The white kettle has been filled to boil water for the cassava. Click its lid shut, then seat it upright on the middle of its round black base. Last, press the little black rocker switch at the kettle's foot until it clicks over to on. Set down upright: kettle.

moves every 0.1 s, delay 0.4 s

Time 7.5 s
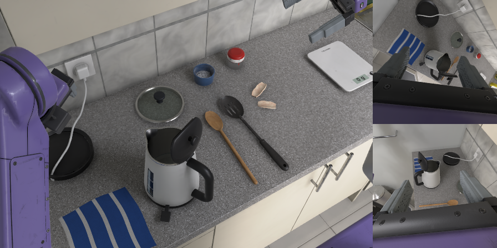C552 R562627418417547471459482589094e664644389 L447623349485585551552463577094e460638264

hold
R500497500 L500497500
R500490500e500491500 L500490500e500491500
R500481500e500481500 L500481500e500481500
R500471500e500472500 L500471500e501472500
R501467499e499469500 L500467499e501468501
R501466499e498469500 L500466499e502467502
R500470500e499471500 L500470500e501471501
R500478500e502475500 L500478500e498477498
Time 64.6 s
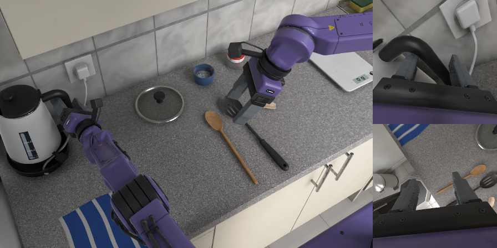C552 R531669392456590496491500600066e639612389 L414711437440505580560569541059e482665330

hold
L503492498497501506500
L503490497497503505500
L504489496496504505500
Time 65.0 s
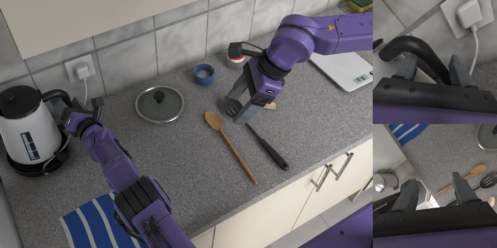C552 R531669392456590496491500600066e639612389 L414711438437505578559569543059e483666331

L504489495495505504500
L504489495495505505500e496478499
L504490495495505505500e496480498
Le498486499
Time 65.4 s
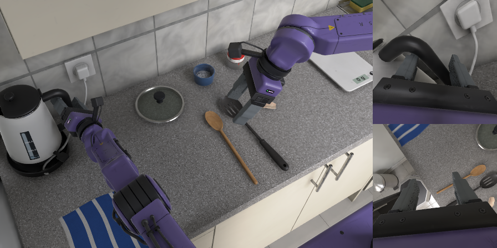C552 R531669392456590496491501600066e639612389 L414711438439505579560569542059e483665330

hold
hold
hold
L503494498498498506500
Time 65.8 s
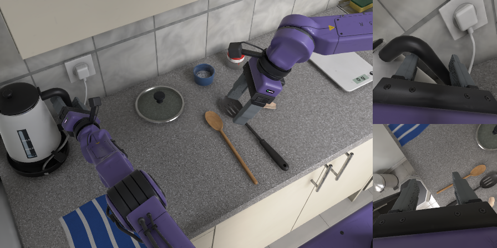C552 R531669392456590496491501600066e639612389 L415709437444508582563569537060e481660330

L503493498498497505500
L504493498498496505500
L504493498497496505500
L504494498497496505500
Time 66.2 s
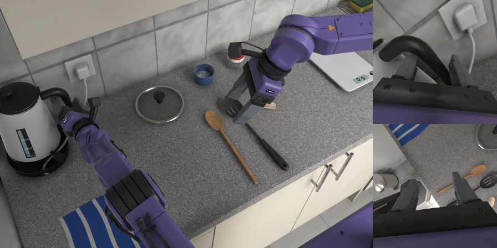C552 R531669392456590496491501600066e639612389 L415709437444508583563569536060e481659329

L503494497498496505500
L503494497
hold
hold
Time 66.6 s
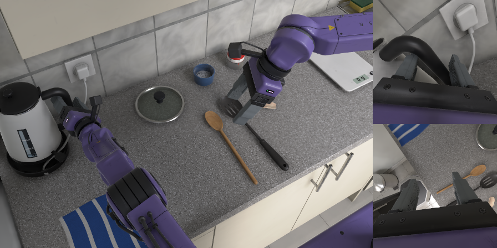C552 R531669392456590496491500600066e639612389 L415709437441509580562569538060e481658330

hold
hold
L503494497497502505500
L503494495497504505500
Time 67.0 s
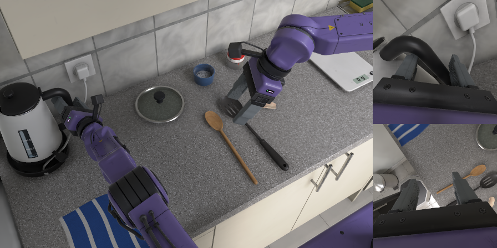C552 R531669392456590496491500600066e639612389 L415709436439509579561568540060e482658330

L504494492496507505500
Re500500501 L504495490496508505500e493487495
L504495489496509505500e492485493
L505495489496510505500e492486493
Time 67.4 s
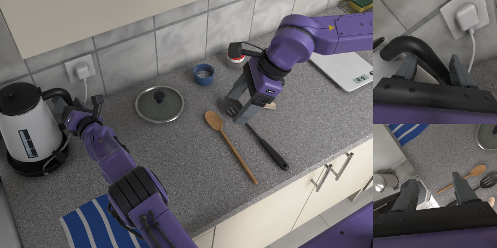C552 R531669392456590496491501600066e639612389 L416709436440509579562568539060e482657330

L505495489496510505500e490488492
L505495488497511505500e491489492
L504495488497510505500e491490491
L504494487498511506500e491492492
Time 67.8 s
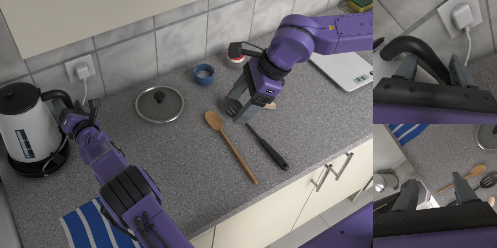C552 R531669392456590496491501600066e639612389 L416709434447511584566568532060e479654328

L504494487498510506500e491493492
L505493487499511506500e491494492
L504493488499510506500e492495492
L504493488499510506500e493496493
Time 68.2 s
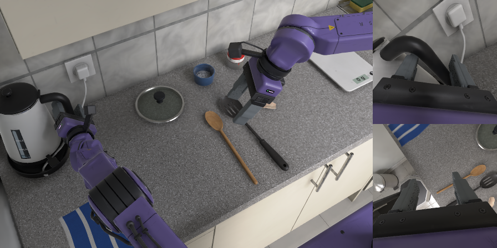C552 R531669392456590496491501600066e639612389 L417709431457514589570568523060e476650325

Re500502500 L504493488499510506500e494500494
Re500498499 L504493488499510506500e494499495
L504493488500510506500e495498495
Re500498500 L504493488500509506500e496502496
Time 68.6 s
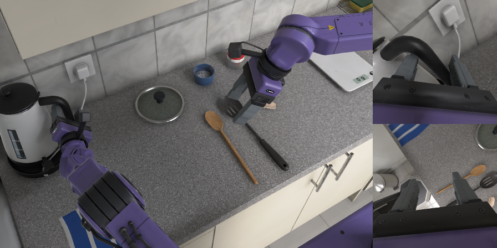C552 R531669392456590496491501600066e639612389 L418709427468514594572568514060e472648322

L506494489500508506500e496498496
Re500501501 L509493489500506506500e497498497
Re500501501 L511493491500504506500e498496498
Re500501501 L511493493e499495499
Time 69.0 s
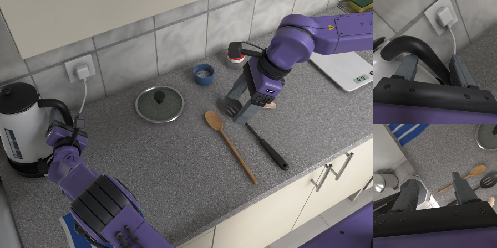C552 R531669392456590496491500600066e639612389 L419709424478515596574567506060e470647319

Re500496500 L509493495e499497500
L506494497501500506500e499498501
L503493498502500506500e500499501
L502494498503500506500e500501500
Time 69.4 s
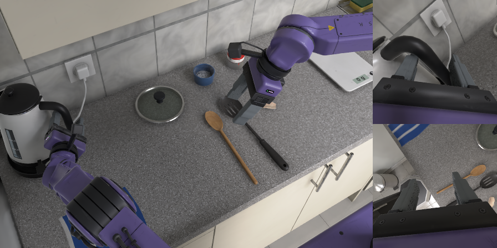C552 R531669392456590496491500600066e639613389 L421709421485516598574567500060e469645317

Le501500500
hold
hold
hold
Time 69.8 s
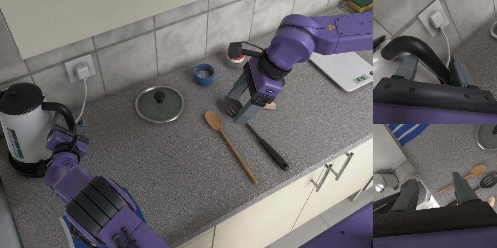C552 R531669392456590496491501600066e639612389 L422709420486515598574567500060e469644317

L501492500500500505500
L499490501499500504500
L498488503498500503500
L498488503498499504500
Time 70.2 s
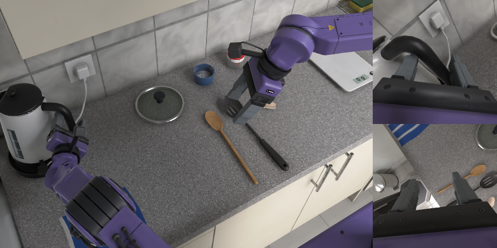C552 R531669392456590496491501600066e639612389 L422709420486514598574567501060e469644317

L500488501498499504500
L501489498
L503491495499499505500
L504493493
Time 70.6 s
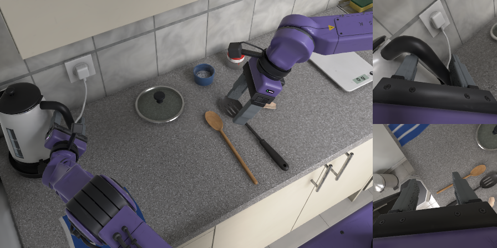C552 R531669392456590496491500600066e639612389 L422708421487517598576565499060e469644317

L504494493
L503494495501499506500
L502494497
hold
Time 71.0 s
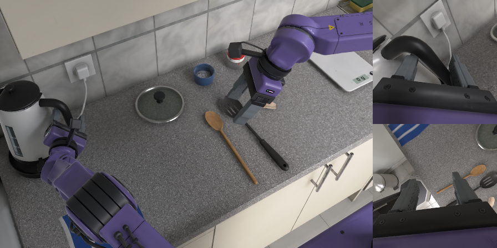C552 R531669392456590496491500600066e639612389 L422707421486520597577564498060e470642317

hold
hold
hold
hold
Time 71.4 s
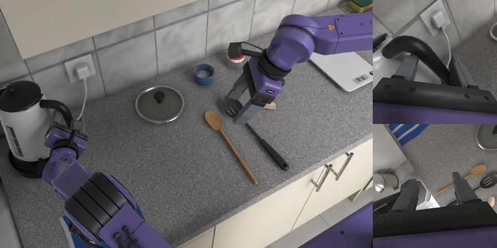C552 R531669392456590496491501600066e639612389 L422707420485520597577564499060e470640317

L501493498
hold
hold
L499493495502502505500
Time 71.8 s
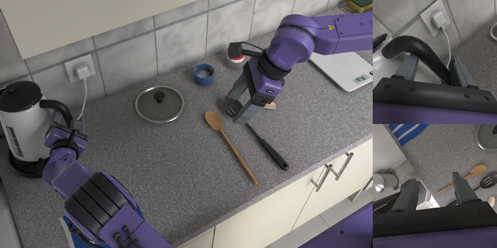C552 R531669392456590496491500600066e639612389 L422707420485520597577564499060e470640317

L497493492503503504500
L495492489504504503500
L494492488504505504500
L494492487504505504500
